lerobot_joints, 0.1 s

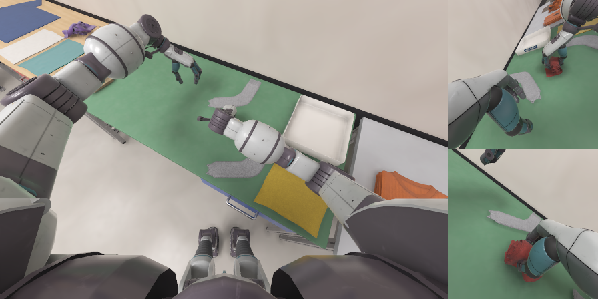R joints 40 23 -60 106 -7 -93 79, 622 -20 831, 13 -5 -99, 92 -36 14, 15, tips 22 42 152, 30 77 154, 6 78 154. L joints 76 35 -67 62 103 -72 -68, 801 191 963, 0 0 -100, -8 100 0, 56, tips 21 -20 153, 30 -96 155, 6 -97 154. Torso joints 554. Base. Head 0 63. Camera 111 0 1514, 45 0 -89, 0 -100 0
{"right_j1.pos": 40.1, "right_j2.pos": 22.7, "right_j3.pos": -60.0, "right_j4.pos": 106.0, "right_j5.pos": -7.5, "right_j6.pos": -93.3, "right_j7.pos": 78.7, "right_grip.pos": 12, "right_thumb_x.pos": 22.4, "right_thumb_y.pos": 42.5, "right_thumb_z.pos": 152.2, "right_index_x.pos": 30.1, "right_index_y.pos": 77.3, "right_index_z.pos": 154.4, "right_middle_x.pos": 5.7, "right_middle_y.pos": 77.5, "right_middle_z.pos": 154.0, "left_j1.pos": 76.1, "left_j2.pos": 34.8, "left_j3.pos": -67.1, "left_j4.pos": 62.5, "left_j5.pos": 102.8, "left_j6.pos": -71.9, "left_j7.pos": -67.6, "left_grip.pos": 47, "left_thumb_x.pos": 20.9, "left_thumb_y.pos": -19.6, "left_thumb_z.pos": 153.4, "left_index_x.pos": 29.9, "left_index_y.pos": -96.2, "left_index_z.pos": 154.6, "left_middle_x.pos": 5.5, "left_middle_y.pos": -96.5, "left_middle_z.pos": 154.4, "t1.pos": 554.3, "forward.pos": 0.0, "left.pos": 0.0, "turn_left.pos": 0.0, "pan.pos": 0.0, "tilt.pos": 62.9}

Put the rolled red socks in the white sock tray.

{"right_j1.pos": 40.6, "right_j2.pos": 22.6, "right_j3.pos": -58.6, "right_j4.pos": 106.7, "right_j5.pos": -4.8, "right_j6.pos": -94.6, "right_j7.pos": 77.2, "right_grip.pos": 11, "right_thumb_x.pos": 21.4, "right_thumb_y.pos": 42.4, "right_thumb_z.pos": 152.2, "right_index_x.pos": 30.0, "right_index_y.pos": 75.5, "right_index_z.pos": 154.0, "right_middle_x.pos": 5.7, "right_middle_y.pos": 76.1, "right_middle_z.pos": 154.0, "left_j1.pos": 76.1, "left_j2.pos": 34.8, "left_j3.pos": -67.1, "left_j4.pos": 62.4, "left_j5.pos": 102.8, "left_j6.pos": -71.9, "left_j7.pos": -67.6, "left_grip.pos": 48, "left_thumb_x.pos": 21.0, "left_thumb_y.pos": -19.4, "left_thumb_z.pos": 153.4, "left_index_x.pos": 29.9, "left_index_y.pos": -96.4, "left_index_z.pos": 154.6, "left_middle_x.pos": 5.6, "left_middle_y.pos": -96.6, "left_middle_z.pos": 154.4, "t1.pos": 554.3, "forward.pos": -0.1, "left.pos": 0.0, "turn_left.pos": 0.0, "pan.pos": 0.0, "tilt.pos": 62.9}
